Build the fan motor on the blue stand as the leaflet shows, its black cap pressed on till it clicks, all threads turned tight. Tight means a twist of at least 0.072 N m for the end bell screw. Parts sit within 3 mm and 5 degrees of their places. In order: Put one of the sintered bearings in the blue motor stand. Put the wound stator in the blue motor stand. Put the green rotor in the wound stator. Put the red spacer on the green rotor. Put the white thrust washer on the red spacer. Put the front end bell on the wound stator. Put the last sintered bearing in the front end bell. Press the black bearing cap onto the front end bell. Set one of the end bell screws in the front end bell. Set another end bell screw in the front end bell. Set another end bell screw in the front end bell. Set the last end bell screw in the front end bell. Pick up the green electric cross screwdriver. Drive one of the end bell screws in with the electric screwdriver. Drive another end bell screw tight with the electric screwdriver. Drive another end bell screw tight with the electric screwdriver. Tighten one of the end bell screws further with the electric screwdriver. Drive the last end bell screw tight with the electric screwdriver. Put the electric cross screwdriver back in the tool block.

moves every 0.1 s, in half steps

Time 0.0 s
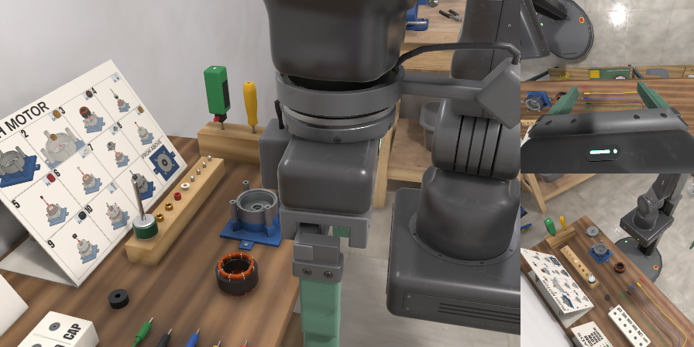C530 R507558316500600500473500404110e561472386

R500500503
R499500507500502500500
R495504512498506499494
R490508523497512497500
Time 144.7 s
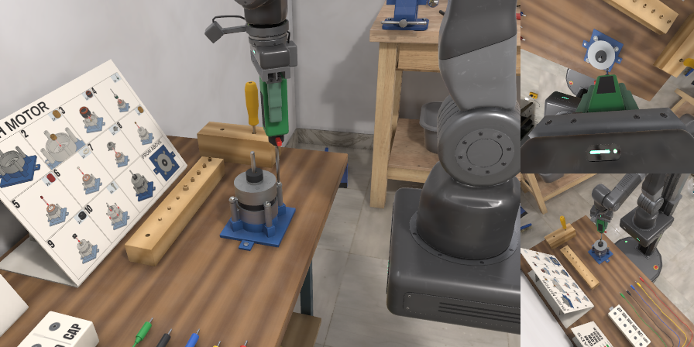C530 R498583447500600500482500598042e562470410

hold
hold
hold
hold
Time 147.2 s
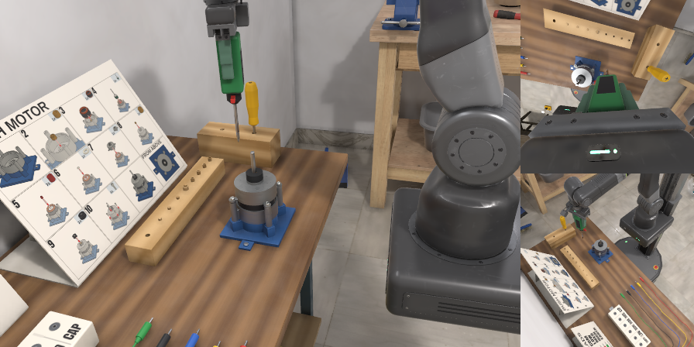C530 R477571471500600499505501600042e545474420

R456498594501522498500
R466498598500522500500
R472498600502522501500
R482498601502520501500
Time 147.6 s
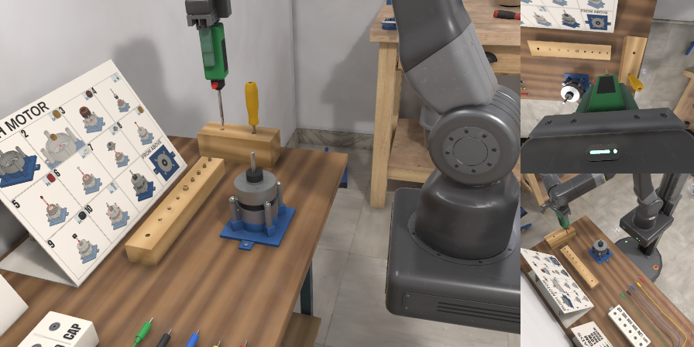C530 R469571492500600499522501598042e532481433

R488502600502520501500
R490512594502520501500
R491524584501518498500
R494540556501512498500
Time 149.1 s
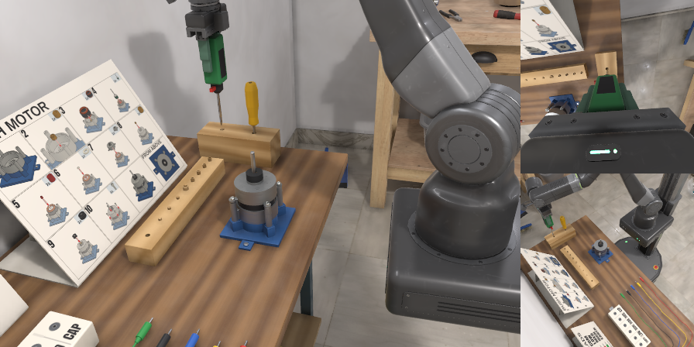C530 R465583517500600500538500593042e521492450

hold
hold
R501502498
R504510498
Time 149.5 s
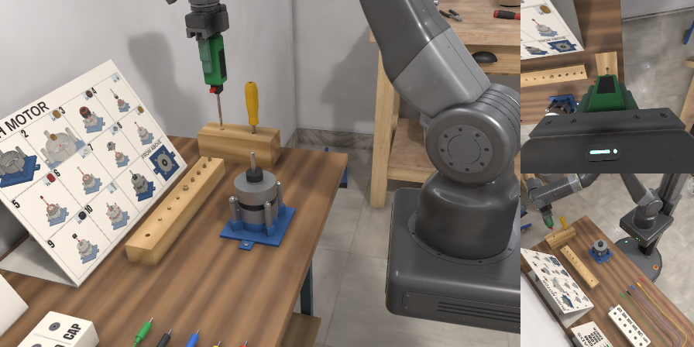C530 R465584517500600500538500593042e521492449

R503516497
R503518497
R500524497
R501530498
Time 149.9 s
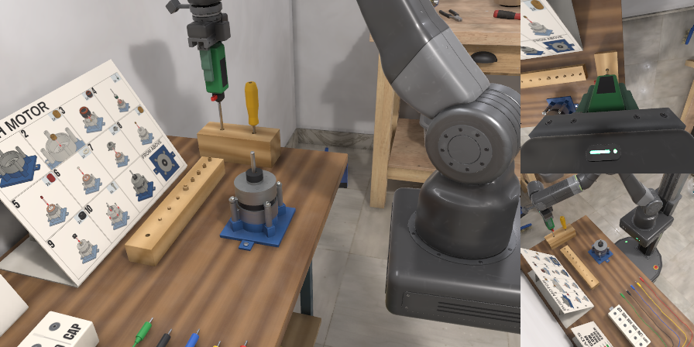C530 R465590517500600500538500593042e520493450

R501540498
R503546497
R503540497
R503528497
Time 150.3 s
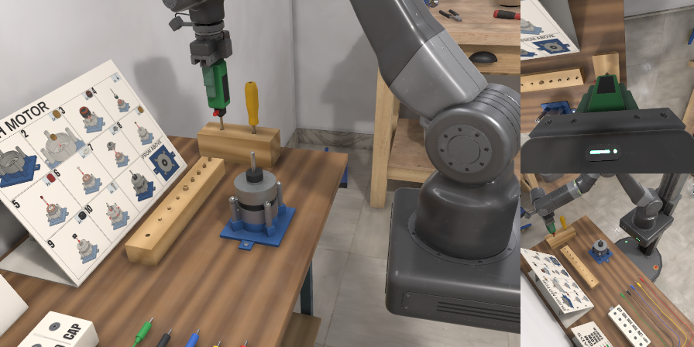C530 R466599517500600500538500593042e517496453

R503518497
R501512496
hold
R501498498
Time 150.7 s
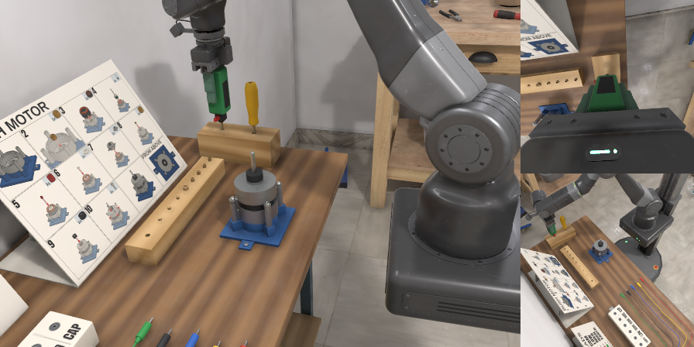C530 R465602517500600500538500593042e516497453

hold
hold
R501498496500500500520
hold
hold
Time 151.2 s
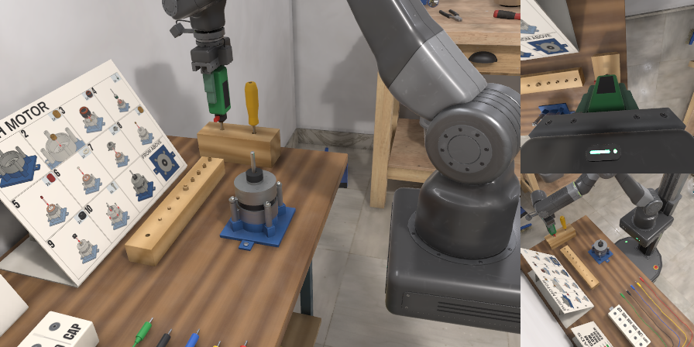C530 R465602517500600500538500593043e516497453

hold
hold
R501498498
R501496498
R503488497
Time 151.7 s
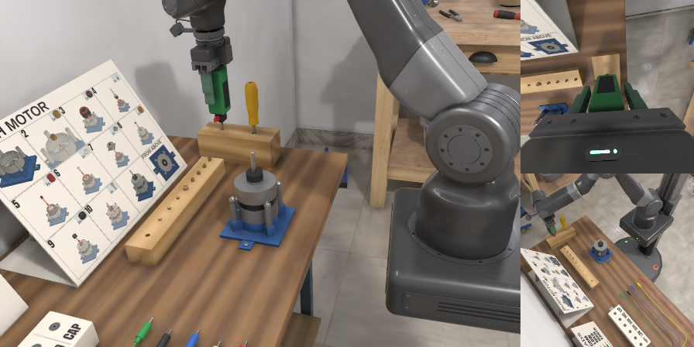C530 R466601517500600500538500593062e516497453

R503476497
R501456498
R501436498
R503414497
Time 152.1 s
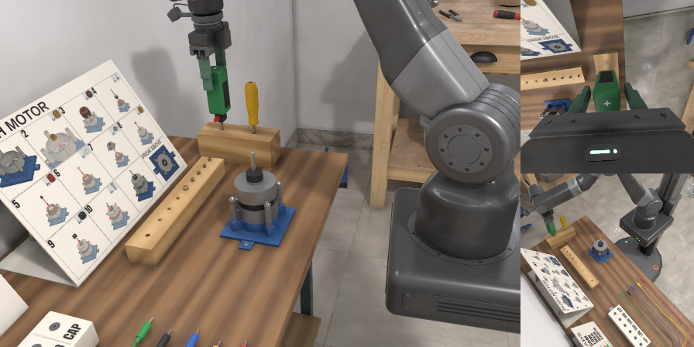C530 R466591517500600500538500593062e519495451

R507402492502500501500
R522418474509500511500
R542442454517500520500
R557458440522500527500
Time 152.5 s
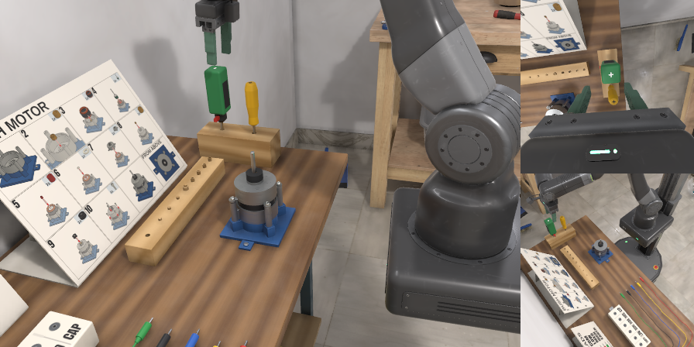C530 R472575510490599509538496592062e530484442

R557468440522500527500
R549476447519500524500
R539480457517500520500
R529486469512500513500
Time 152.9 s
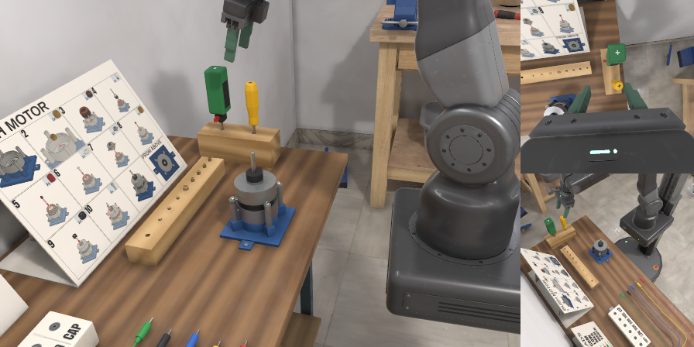C530 R481571500473594522539490591062e549474426

R518490482506500508500
R507496492
R503498497
hold
hold
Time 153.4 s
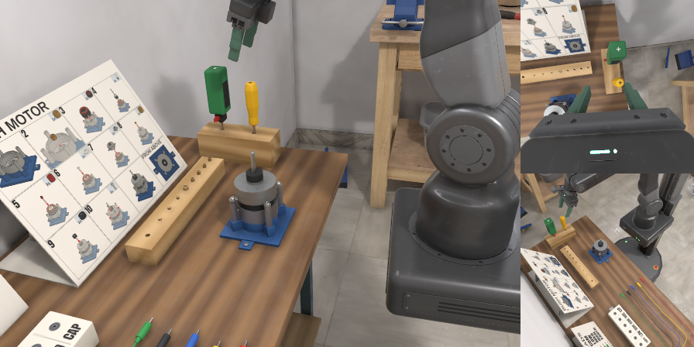C530 R483570499471593524539489591062e553472422

hold
hold
R500500500
hold
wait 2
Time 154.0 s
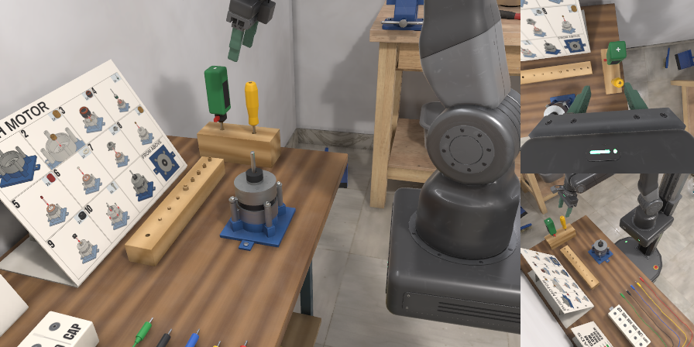C530 R483570499471593523539489591062e553472422

hold
hold
hold
hold
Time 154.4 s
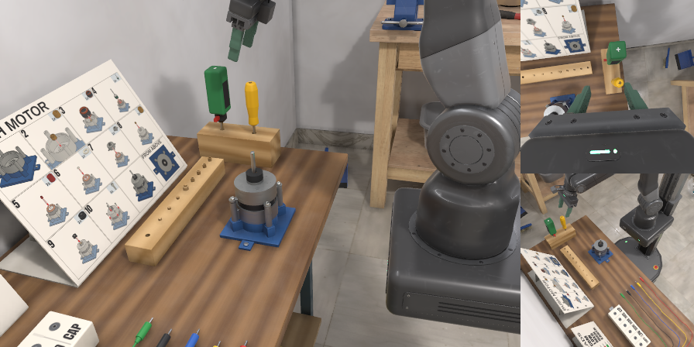C530 R483570499471593523539489591062e553472422

hold
hold
hold
hold
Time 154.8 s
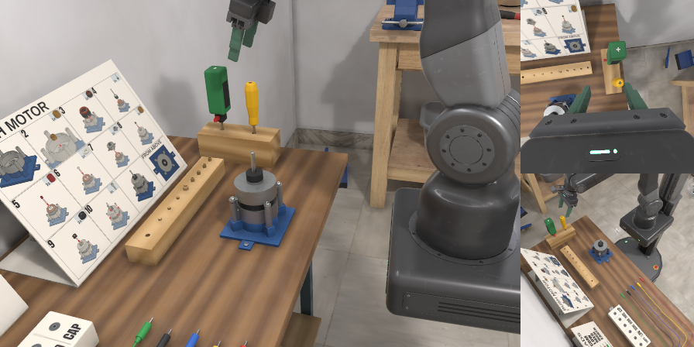C530 R483570499471593523539489591062e553472422

done
